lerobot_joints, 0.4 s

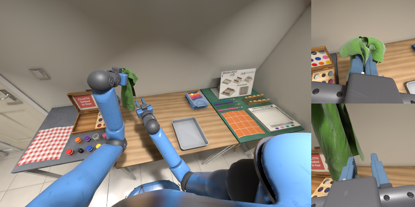R joints -28 3 118 -25 -35 21, 602 5 345, 97 25 -4, 25 -97 0, 31. L joints -17 41 129 -3 -108 -9, 614 66 534, 85 -21 -48, -31 -94 -15, 7. Torso joints 720. Base. Camera 108 -15 845, 67 -12 -74, -18 -98 0
{"right_j1.pos": -28.5, "right_j2.pos": 3.0, "right_j3.pos": 117.6, "right_j4.pos": -25.1, "right_j5.pos": -35.4, "right_j6.pos": 21.4, "right_grip.pos": 33, "left_j1.pos": -16.8, "left_j2.pos": 41.2, "left_j3.pos": 128.7, "left_j4.pos": -2.9, "left_j5.pos": -108.5, "left_j6.pos": -9.3, "left_grip.pos": 7, "t1.pos": 719.8, "forward.pos": 0.0, "left.pos": 0.0, "turn_left.pos": 0.0}

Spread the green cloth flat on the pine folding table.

{"right_j1.pos": -28.4, "right_j2.pos": 3.7, "right_j3.pos": 116.6, "right_j4.pos": -25.0, "right_j5.pos": -35.1, "right_j6.pos": 21.4, "right_grip.pos": 33, "left_j1.pos": -16.7, "left_j2.pos": 41.1, "left_j3.pos": 128.7, "left_j4.pos": -2.7, "left_j5.pos": -108.4, "left_j6.pos": -9.3, "left_grip.pos": 0, "t1.pos": 719.9, "forward.pos": 0.0, "left.pos": 0.0, "turn_left.pos": 0.0}
